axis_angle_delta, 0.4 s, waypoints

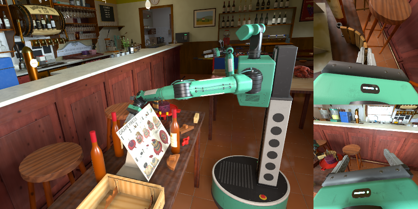R 435 -426 436, 97 21 -15, 23 -95 21, 110. L 817 431 100, 29 70 -66, 92 -38 0, 10. Base. Camera 159 1475 665, 36 -87 -35, -93 -36 -6

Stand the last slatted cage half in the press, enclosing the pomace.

right position: 0.0 0.0 0.0; rotation: -0.34 -0.92 0.19 0.1
left position: -2.0 -2.2 12.4; rotation: 0.00 0.00 -1.00 27.5; gripper: 0.0
base: 0.0 0.0 0.0
